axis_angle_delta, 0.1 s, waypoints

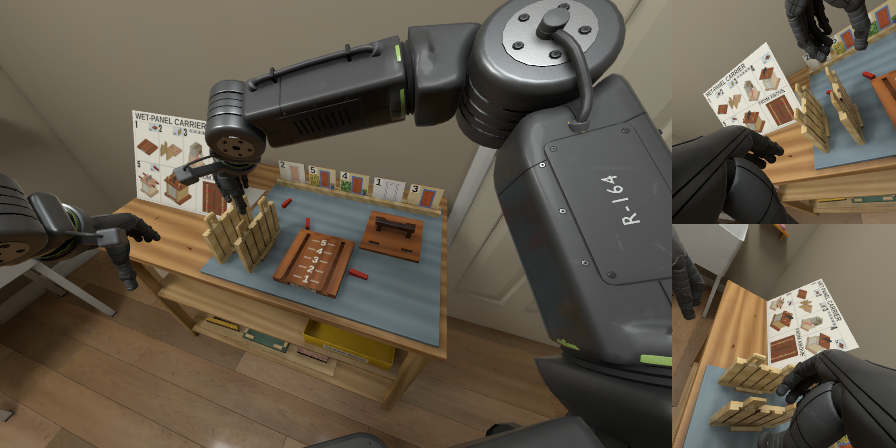R 527 95 267, -1 -1 -100, 88 48 -1, 38, tips 13 15 105, 18 64 106, 3 65 105, -10 64 102, -23 66 92. L 442 242 243, 0 0 -100, -100 0 0, 81, tips 13 10 103, 18 -89 104, 3 -90 105, -11 -90 102, -24 -88 86. Base. Head -12 44. Camera 134 -15 562, 70 -15 -70, -21 -98 0

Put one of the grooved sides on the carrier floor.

right position: 3.9 0.3 -2.0; rotation: 0.02 0.00 1.00 18.0; gripper: 3.7; thumb: 0.0 0.2 0.0; index: 0.0 -0.3 0.0; middle: 0.0 -0.3 0.0; ring: 0.0 -0.2 0.0; little: 0.0 -0.1 0.0
left position: 0.0 0.0 0.0
base: 0.0 0.0 0.0
head: 0.9 -0.1
